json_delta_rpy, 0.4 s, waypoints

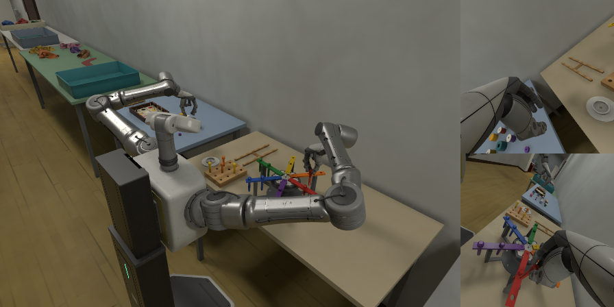R 577 -238 217, 0 1 -100, 16 99 0, 11, tips 16 38 135, 25 65 136, 7 65 136, -11 44 67. L 472 521 248, 0 0 -100, -100 4 0, 28, tips 15 -28 134, 26 -73 136, 7 -73 135, -11 -43 71. Base. Camera -362 -841 952, 54 66 -52, 77 -64 -1

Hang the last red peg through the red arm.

{"right": {"position": {"x": 14.4, "y": -35.2, "z": -8.1}, "rotation": {"roll": -0.4, "pitch": 0.0, "yaw": -4.6}, "grip": 0.00, "thumb": {"thumb_x": 0.4, "thumb_y": 3.0, "thumb_z": -0.4}, "index": {"index_x": -0.4, "index_y": -1.7, "index_z": -0.5}, "middle": {"middle_x": 0.0, "middle_y": -2.0, "middle_z": -0.7}, "ring": {"ring_x": 0.0, "ring_y": 0.0, "ring_z": -0.1}}, "left": {"position": {"x": -0.2, "y": -0.1, "z": 0.1}, "rotation": {"roll": 0.1, "pitch": 0.0, "yaw": 0.0}, "grip": 0.28, "thumb": {"thumb_x": 0.2, "thumb_y": -0.3, "thumb_z": 0.0}, "index": {"index_x": 0.0, "index_y": -0.2, "index_z": 0.0}, "middle": {"middle_x": 0.0, "middle_y": 0.8, "middle_z": -0.1}, "ring": {"ring_x": -0.1, "ring_y": 0.2, "ring_z": 0.2}}}
